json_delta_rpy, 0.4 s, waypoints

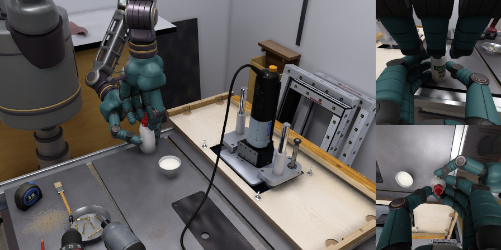R 256 -545 133, -2 1 -100, -11 99 1, 38, tips 0 -34 232, 37 31 234, 0 32 235, -37 31 234. L 253 -534 56, 13 -97 -22, -99 -13 0, 42, tips 0 36 231, 37 -31 234, 0 -34 235, -37 -33 235. Camera -160 -1502 809, 43 71 -56, 86 -51 1

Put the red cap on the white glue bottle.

{"right": {"position": {"x": 6.2, "y": 2.9, "z": 0.1}, "rotation": {"roll": -0.7, "pitch": -1.0, "yaw": 18.4}, "thumb": {"thumb_x": 0.0, "thumb_y": -0.4, "thumb_z": -0.3}, "index": {"index_x": 0.0, "index_y": -0.5, "index_z": -0.1}, "middle": {"middle_x": 0.0, "middle_y": 0.2, "middle_z": 0.4}, "ring": {"ring_x": 0.0, "ring_y": -0.3, "ring_z": -0.1}}, "left": {"position": {"x": 0.2, "y": 0.1, "z": 0.1}, "grip": 0.13, "thumb": {"thumb_x": 0.0, "thumb_y": -20.2, "thumb_z": -6.6}, "index": {"index_x": 0.0, "index_y": 9.7, "index_z": -2.6}, "middle": {"middle_x": 0.0, "middle_y": 11.1, "middle_z": -2.9}, "ring": {"ring_x": 0.0, "ring_y": 11.2, "ring_z": -3.7}}}
